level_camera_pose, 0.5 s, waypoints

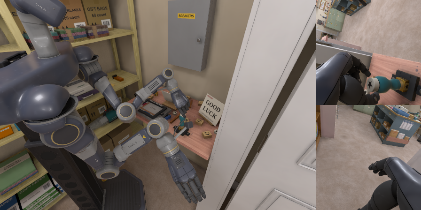R 106 539 272, 34 94 -2, 33 -14 -93, 96, tips 15 -12 123, 21 106 124, 4 106 125, -13 107 122, -28 104 102. L 123 527 653, 37 92 8, -22 0 98, 24, tips 16 -19 124, 16 -73 126, 7 -44 68, -10 -41 60, -22 -40 54. Base. Camera 672, -2 58 82, 100 4 0
R527635318534594498533486407096t500500500i500500500m500500500r500500500l500500500 L531632413537592508478500598024t500500500i500500500m500500500r500500500l500500500 B500500500

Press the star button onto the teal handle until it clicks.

L529628419537592509478500598023t500499500i499500500m499500506r500501505l500501504
